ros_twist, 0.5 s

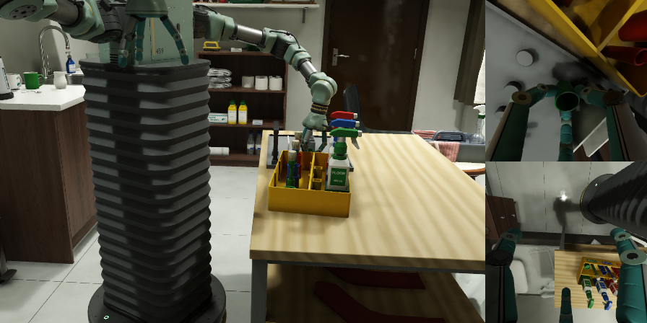R 339 -344 438, 0 0 -100, 0 100 0, 142, tips 0 -82 147, 71 41 147, -71 41 147. L 463 362 55, -13 -14 -98, -3 -99 14, 31, tips 0 23 146, 20 -12 147, -21 -12 147. Base. Camera 1038 -1097 525, -48 82 -31, 86 51 1

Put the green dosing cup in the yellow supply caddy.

right_twist: {linear: {x: 0.000, y: 0.000, z: 0.000}, angular: {x: 0.00, y: 0.00, z: 0.00}}
right_gripper: {position: 0.142}
right_thumb: {thumb_x: 0.000, thumb_y: 0.000, thumb_z: 0.000}
right_index: {index_x: 0.000, index_y: 0.000, index_z: 0.000}
right_middle: {middle_x: 0.000, middle_y: 0.000, middle_z: 0.000}
left_twist: {linear: {x: 0.040, y: -0.079, z: 0.213}, angular: {x: 0.00, y: -0.01, z: 0.11}}
left_gripper: {position: 0.016}
left_thumb: {thumb_x: 0.000, thumb_y: 0.000, thumb_z: 0.000}
left_index: {index_x: 0.000, index_y: 0.000, index_z: 0.000}
left_middle: {middle_x: 0.000, middle_y: 0.000, middle_z: 0.000}
cmd_vel: {linear: {x: 0.000, y: 0.000}, angular: {z: 0.000}}
